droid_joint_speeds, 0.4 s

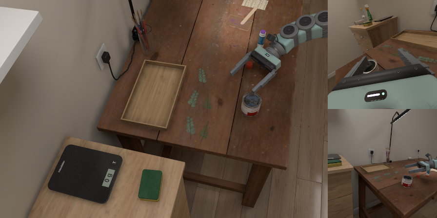R joints 11 -5 19 22 116 -21 83, 502 71 872, 56 78 -28, 81 -59 0, 106. Torso joints 470. Camera 482 853 1898, 24 -48 -84, -95 -28 -11

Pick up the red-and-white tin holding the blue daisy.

[0.14, 0.04, 0.03, -0.11, 0.00, -0.25, -0.41, 0.00, -0.001]
